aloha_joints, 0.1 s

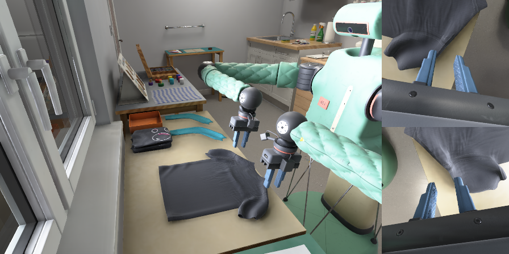R joints 91 37 -90 134 80 -91 7, 548 -41 62, 18 0 -98, 98 -1 18, 29. L joints 80 61 -78 139 79 -94 -14, 551 222 63, 18 0 -98, -98 1 -18, 29. Torso joints 444. Base. Camera 936 738 577, -20 -87 -45, -97 24 -4
[1.400, 1.064, -1.358, 2.424, 1.381, -1.633, -0.243, 0.26, 1.588, 0.654, -1.569, 2.337, 1.403, -1.590, 0.121, 0.27, 0.444, 0.000, 0.000, 0.000]

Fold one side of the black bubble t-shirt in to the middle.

[1.445, 1.065, -1.325, 2.396, 1.463, -1.668, -0.272, 0.32, 1.625, 0.669, -1.531, 2.316, 1.484, -1.611, 0.082, 0.31, 0.443, 0.000, 0.000, 0.000]
